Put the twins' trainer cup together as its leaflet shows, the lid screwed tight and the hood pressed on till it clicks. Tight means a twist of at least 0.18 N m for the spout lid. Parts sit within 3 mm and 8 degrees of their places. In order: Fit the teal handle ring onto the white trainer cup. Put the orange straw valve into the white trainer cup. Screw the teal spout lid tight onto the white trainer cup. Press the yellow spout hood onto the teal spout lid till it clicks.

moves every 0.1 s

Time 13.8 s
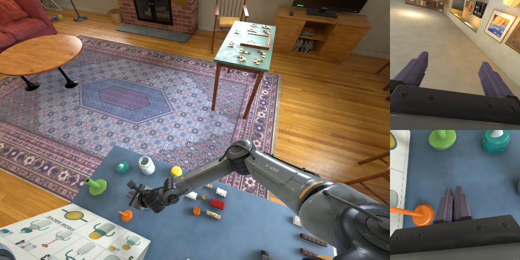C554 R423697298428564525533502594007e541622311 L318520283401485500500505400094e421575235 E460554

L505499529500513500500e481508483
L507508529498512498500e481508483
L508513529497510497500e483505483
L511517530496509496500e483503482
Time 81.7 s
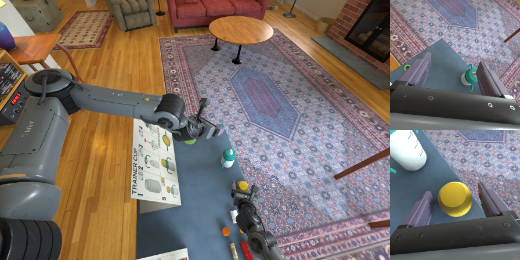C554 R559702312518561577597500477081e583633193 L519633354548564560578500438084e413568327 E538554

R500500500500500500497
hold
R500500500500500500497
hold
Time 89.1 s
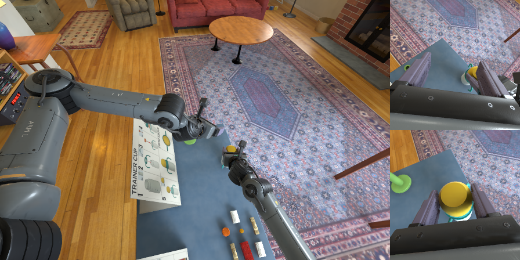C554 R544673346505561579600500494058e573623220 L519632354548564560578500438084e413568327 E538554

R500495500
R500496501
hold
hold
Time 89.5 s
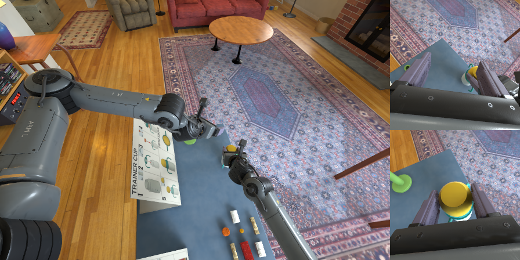C554 R544672346505562578600499494058e574623221 L519632354548564560578500438084e413568327 E538554

hold
R500501500
R500503500
R500504500
R500504500500500500522
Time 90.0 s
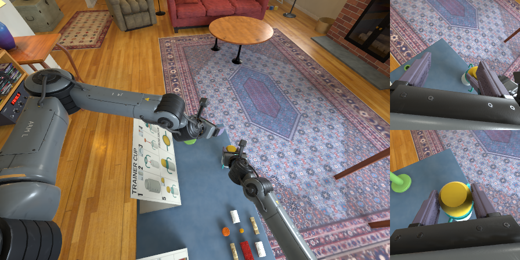C554 R544673346505562578600500494058e573623221 L519632354548564560578500438084e413568327 E538554

hold
hold
hold
hold
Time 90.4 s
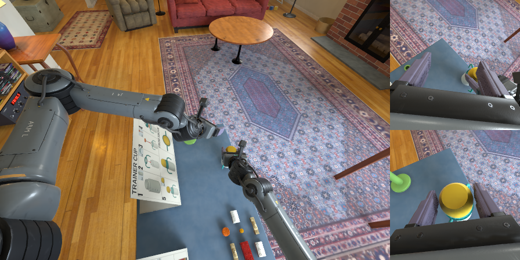C554 R544674346505562578600500494073e573623221 L519632354548564560578500438084e413568327 E538554

hold
hold
R500497497
R500494494
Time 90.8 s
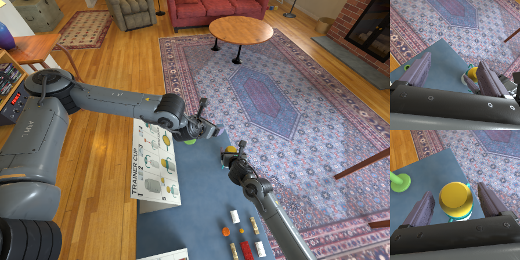C554 R544673346505562578600499494080e574623220 L519632354548564560578500438084e413568327 E538554

R499489490
R498483486
R499477482
R499471478
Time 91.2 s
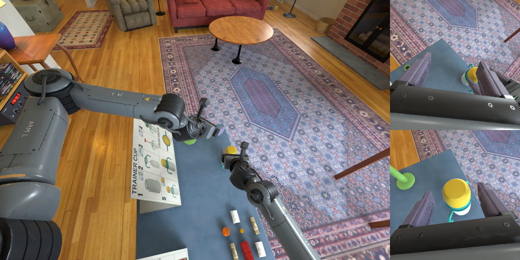C554 R543667341505562578600499494080e579623216 L519632354548564560578500438084e413568327 E538554

R499466477
R498464477e509502486
R498467479e505503489
R499472483e503502493
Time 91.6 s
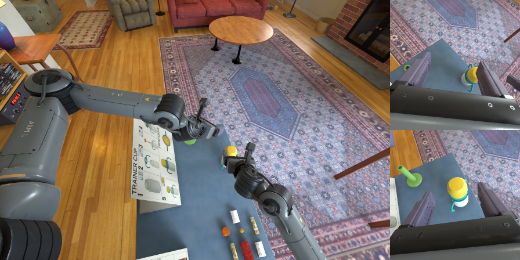C554 R542651329505562579600499494080e583624210 L519633354548564560578500438084e413568327 E538554

R500479488
R500486493
R500494497
R499498499
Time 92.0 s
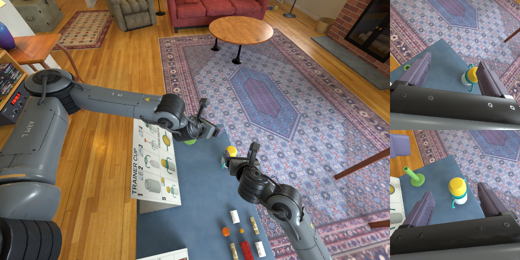C554 R542645326505562578600499494080e584624208 L519633354548564560578500438084e413568327 E538554

hold
hold
hold
hold
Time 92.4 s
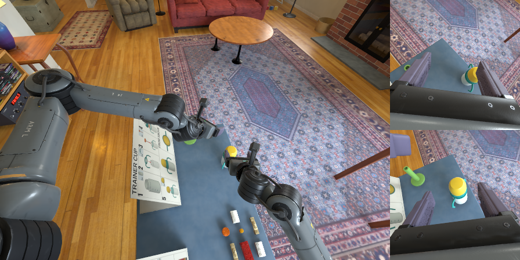C554 R542645326505562578600499494080e583624209 L519633354548564560578500438084e413568327 E538554

hold
hold
hold
hold
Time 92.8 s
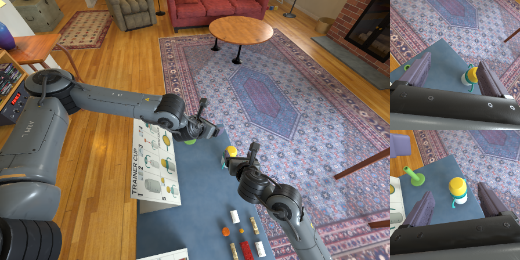C554 R542645326505562578600499494080e583624209 L519633354548564560578500438084e413568327 E538554

done
